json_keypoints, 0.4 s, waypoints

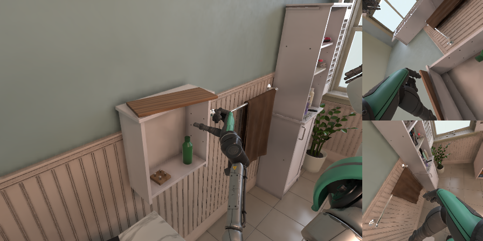R 246 -481 431, 74 36 -57, 12 -90 -41, 96, tips 15 -12 123, 21 106 124, 4 106 125, -13 107 122, -28 104 102. L 516 124 348, 99 5 13, -3 99 -13, 72, tips 15 12 123, 15 -105 124, 6 -43 74, -10 -40 66, -21 -39 60. Camera 46 685 704, 66 -60 -45, -68 -73 -2
{"right": {"points": [156.9, -523.5, 499.7, 239.1, -428.3, 455.4, 252.4, -533.0, 407.3], "thumb": [14.9, -12.0, 123.1], "index": [21.1, 105.6, 124.2], "middle": [3.9, 106.3, 125.3], "ring": [-12.5, 106.7, 121.6], "little": [-28.1, 104.4, 102.2]}, "left": {"points": [397.6, 118.3, 332.2, 515.1, 169.3, 342.2, 517.8, 78.3, 353.8], "thumb": [15.1, 12.3, 123.0], "index": [15.2, -105.4, 123.7], "middle": [6.2, -43.5, 74.3], "ring": [-9.8, -40.3, 66.0], "little": [-21.3, -38.7, 59.8]}}

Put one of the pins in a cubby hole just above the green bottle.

{"right": {"points": [156.7, -523.6, 499.0, 239.0, -428.5, 454.7, 252.3, -533.2, 406.6]}, "left": {"points": [398.8, 143.2, 239.8, 481.3, 213.1, 170.4, 512.3, 127.5, 181.6], "thumb": [15.0, 12.0, 123.1], "index": [15.9, -105.6, 124.2], "middle": [6.6, -43.7, 74.2], "ring": [-9.8, -40.4, 65.8], "little": [-21.4, -38.7, 60.1]}}
